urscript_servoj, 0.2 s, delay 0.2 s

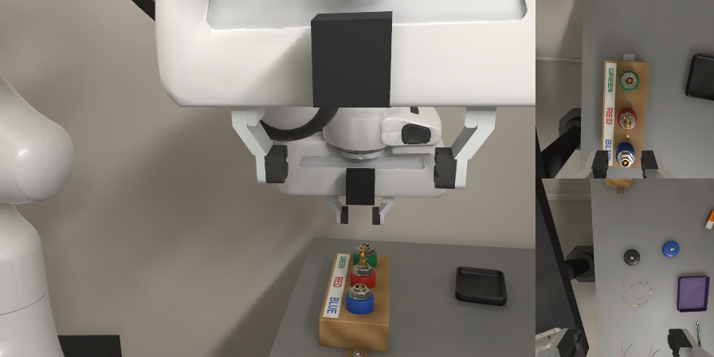R joints -73 -79 61 109 77 112 95, 482 -7 294, 3 14 -99, 98 -18 0, 80. L joints -69 -21 71 141 8 45 78, 531 367 136, 3 24 -97, 99 -13 0, 30. Camera 446 -300 365, -4 96 -26, 100 4 -3
servoj([-1.2655, -1.3798, 1.0647, 1.9082, 1.3507, 1.9587, 1.6504]) # right
rq_move(0) # right
servoj([-1.1983, -0.3631, 1.2440, 2.4602, 0.1451, 0.7790, 1.3658]) # left
rq_move(159) # left

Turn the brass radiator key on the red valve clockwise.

servoj([-1.2666, -1.3789, 1.0654, 1.9061, 1.3495, 1.9598, 1.6508]) # right
servoj([-1.2418, -0.3462, 1.2960, 2.4728, 0.1110, 0.7325, 1.3597]) # left
